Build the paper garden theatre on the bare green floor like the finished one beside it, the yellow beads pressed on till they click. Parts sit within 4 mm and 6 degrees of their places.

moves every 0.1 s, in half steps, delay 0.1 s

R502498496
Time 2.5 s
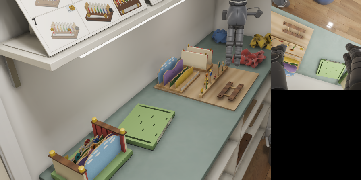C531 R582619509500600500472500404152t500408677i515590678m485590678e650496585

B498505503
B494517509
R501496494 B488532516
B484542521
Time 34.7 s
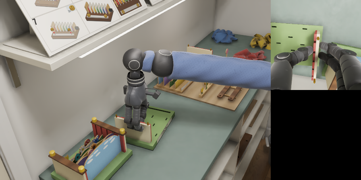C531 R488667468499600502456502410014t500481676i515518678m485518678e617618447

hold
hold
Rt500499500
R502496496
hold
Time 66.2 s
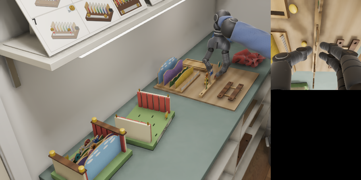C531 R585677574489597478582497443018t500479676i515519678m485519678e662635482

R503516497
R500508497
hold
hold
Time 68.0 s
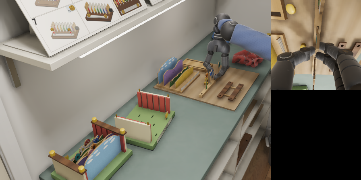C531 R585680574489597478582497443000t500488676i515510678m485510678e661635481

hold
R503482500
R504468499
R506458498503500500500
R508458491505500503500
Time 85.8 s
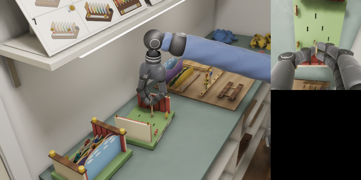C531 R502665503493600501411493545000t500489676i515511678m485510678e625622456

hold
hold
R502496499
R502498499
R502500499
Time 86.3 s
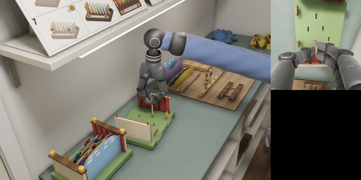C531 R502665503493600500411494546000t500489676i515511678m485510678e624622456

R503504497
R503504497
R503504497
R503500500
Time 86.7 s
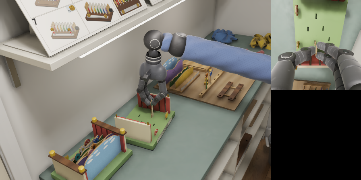C531 R502666503493600500411494546000t500489676i515511678m485510678e625622456

hold
hold
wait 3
R503500497
R503504497
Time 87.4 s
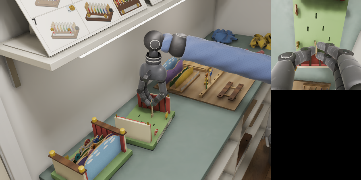C531 R502666503493600500411494546000t500489676i515511678m485510678e625622456

R502508499
R502506499
R502504499
R503502497t500507497i500494498m500494498
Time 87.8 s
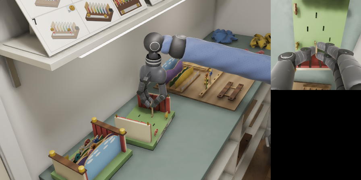C531 R502668503493600500411494546000t500489676i515511678m485510678e625623457

R503500497t500502499i500498499m500498499
Rt500499500i500501500m500501500
Rt500498500i500502500m500502500
Rt500497500i500503500m500504500
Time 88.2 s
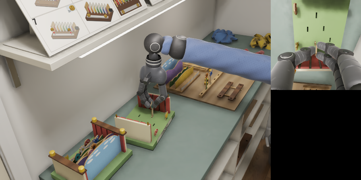C531 R502669503493600500411494546001t500488677i515512678m485511678e626623457

Rt500496500i500504500m500504500
Rt500495500i500504500m500504500
hold
hold
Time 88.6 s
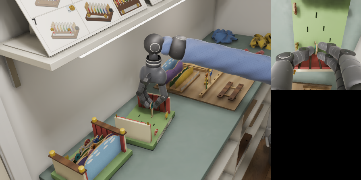C531 R502669503493600500411494546009t500484677i515515678m485515678e626623457

hold
hold
hold
hold
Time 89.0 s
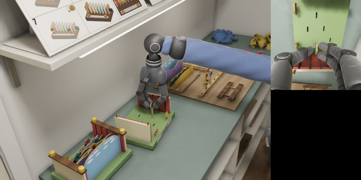C531 R502669503493600500411494546012t500482677i515517678m485516678e626623457

hold
hold
hold
hold
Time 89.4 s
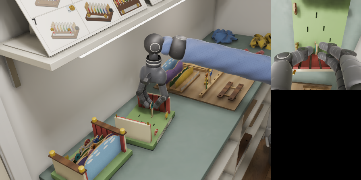C531 R502669503493600500411494546012t500482677i515517678m485516678e626623457

hold
hold
R502478499
R503460500
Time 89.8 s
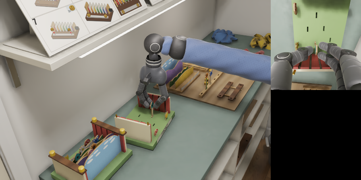C531 R502669503493600500411494546012t500482677i515517678m485516678e626623457

R505446503500500503500
R512448511497500503500t500498500i500502500m500503500
R522458534494502505500
R534472555491502508500
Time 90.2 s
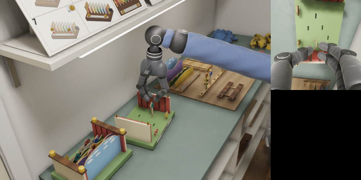C531 R504659505491600498411493546014t500481677i515518678m485517678e624622454

R550490581488504510500m500501500
R560500598486504511500
R568508610486506508500
R568510610488506507500e488484533
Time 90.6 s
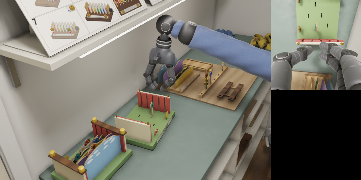C531 R512658520485598490413491548017t500480677i515519678m485519678e624622453

R568506610488506504500
R569502611488506504500
R571500610488506504500
R570500613488506504500
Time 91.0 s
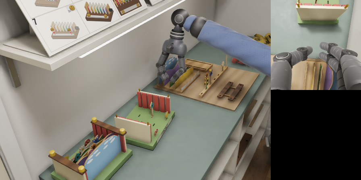C531 R526660543479596481415492553017t500480677i515519678m485519678e621619459

R569500611488506502500
R569502609488504502500
R561506595491504502500
R550510578494504502500
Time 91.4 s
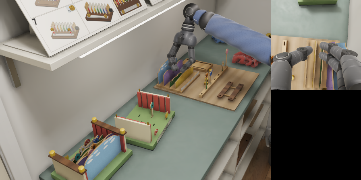C531 R540662566476593472418495557017t500480677i515519678m485519678e620613473

R533518551496504501500
R518524522
R507518502
hold
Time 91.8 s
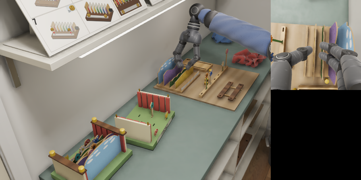C531 R547666578474591469419497559017t500480677i515519678m485519678e622611483

hold
hold
R503508497
R503520497
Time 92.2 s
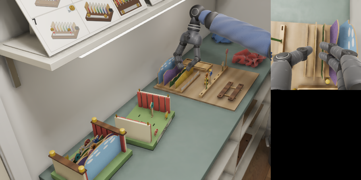C531 R548667578474592469419497559017t500480677i515519678m485519678e623611483

R503528497
R503526500
R503524497
R503520497
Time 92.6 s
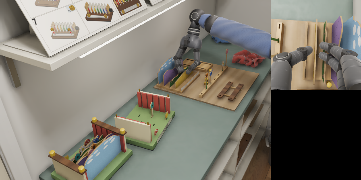C531 R548674578474592469419497559017t500480677i515519678m485519678e626613485

R503510497
hold
hold
Rt500505500i500496500m500496500
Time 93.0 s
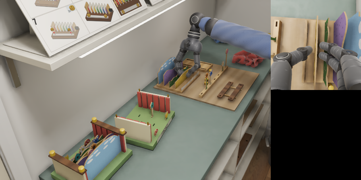C531 R548676578474592469419497559017t500480677i515519678m485519678e626613485

Ri500495500m500495500
Rt500505500i500495500m500495500
Rt500505500i500495500m500495500
Rt500505500i500495500m500495500
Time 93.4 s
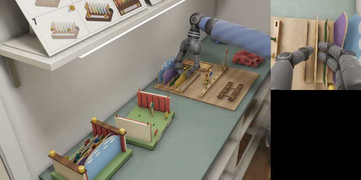C531 R548676578474592469419497559008t500484677i515515678m485515678e626614485

Rt500505500i500495500m500495500
Rt500502500i500495500m500495500
Rt500503499i500498499m500498499
Rt500508496i500495497m500495497
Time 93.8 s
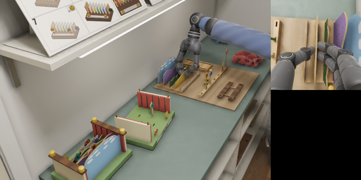C531 R548676578474592469419497559001t500488677i515511679m485511679e626613485

Rt500512494i500492496m500492496
Rt500512494
Rt500512495i500491497m500491497
Rt500511495i500491496
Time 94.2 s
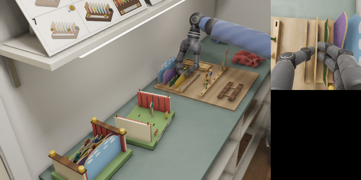C531 R548676578474592469419497559000t500489676i515511678m485511678e626614485

hold
Rm500491496
hold
R503494497
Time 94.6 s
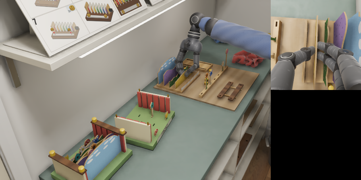C531 R548676578474592469419497559000t500489676i515510678m485510678e626614485

hold
hold
R502482499
R500468497
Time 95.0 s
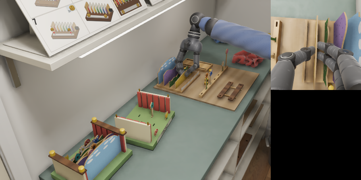C531 R548675578474592469419497559000t500489676i515510678m485510678e626613484

R498456491
R493454482498498501500
R480456462497498505500
R465458441496496508500
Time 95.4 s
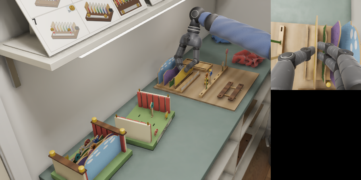C531 R545667574473591468419496558000t500489676i515510678m485510678e621612480

R455456421496496511500
R447454409494496512500
R444454404493496513500e450474435
R444454404493494513500
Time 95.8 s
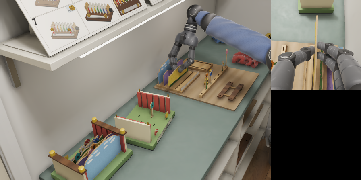C531 R536660559467588465418492557000t500489676i515510678m485510678e614610468

R442454405493494513500
R444460404493494511500
R441466401493494511500
R443472400495494509500
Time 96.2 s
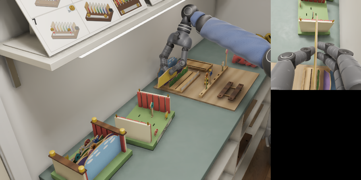C531 R522651537460582459417486554000t500489676i515510678m485510678e603604448

R440472400496494508500
R441474398498494504500
R440476400500494503500
R441480401501494502500
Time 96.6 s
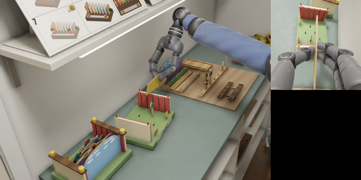C531 R509646516459580457415484550000t500489676i515510678m485510678e601602434

R442486403500494497500
R449494410502496493500
R457504427503496488500
R469510448506498482500
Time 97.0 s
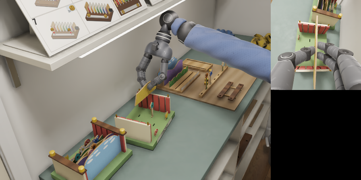C531 R498645499464583457413486547000t500489676i515510678m485510678e602603428

R481514469507498479500
R488514482506500482500
R497508493504500489500
hold
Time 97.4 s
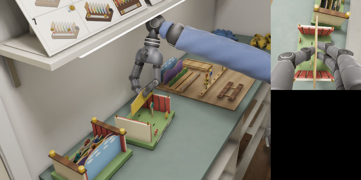C531 R494649493477589461411497546000t500489676i515510678m485510678e605607434

hold
hold
hold
R502494499501502502500
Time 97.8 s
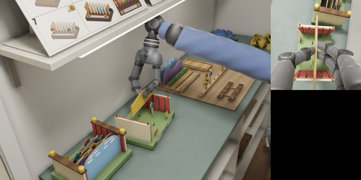C531 R494649493477589461411497546000t500489676i515510678m485510678e605607434

R502494499503504503500
R503498497
R503502497
R503504500
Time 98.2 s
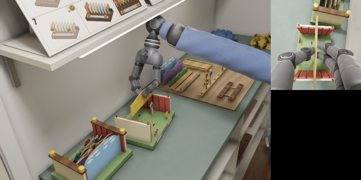C531 R494649493475589462412496547000t500489676i515510678m485510678e606608433

R503504500
R504504502
R505504503
R508504507
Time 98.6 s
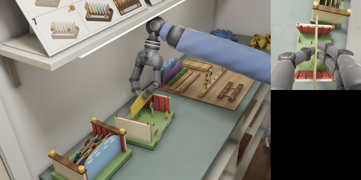C531 R494651494475589462412496547000t500489676i515510678m485510678e606608434

R508502507
R507502505
R504506502
R502508496501500502500
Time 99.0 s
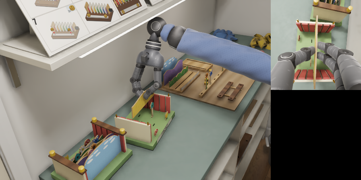C531 R495653495475589462412496547000t500489676i515510678m485510678e607609435

R501506492504500499500
R500504490506500498500
R499504493506500498500
R499506493504500499500
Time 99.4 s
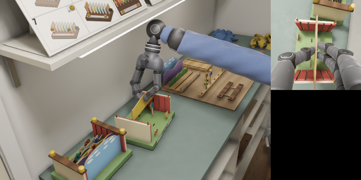C531 R494655494476590465412495547000t500489676i515510678m485510678e608610436

R501506494504500499500
R502502496
hold
R503496497
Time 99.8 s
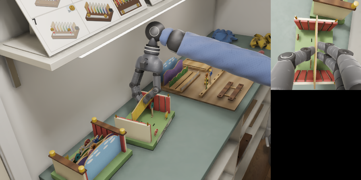C531 R494657494477591467412495547000t500489676i515510678m485510678e610612437

hold
R502498499
R502504499
R502514499499500498500
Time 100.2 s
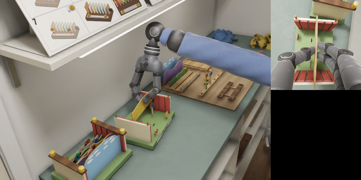C531 R494657494477591467412495547000t500489676i515510678m485510678e610612437

R502524499
R502532499
R503536497
R503536497
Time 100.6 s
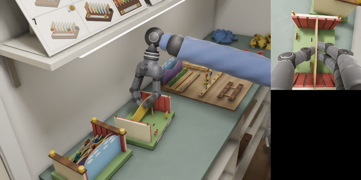C531 R494663494478591466412496547000t500489676i515510678m485510678e611613438

R503532497
R504528499
R504520499
R503512497
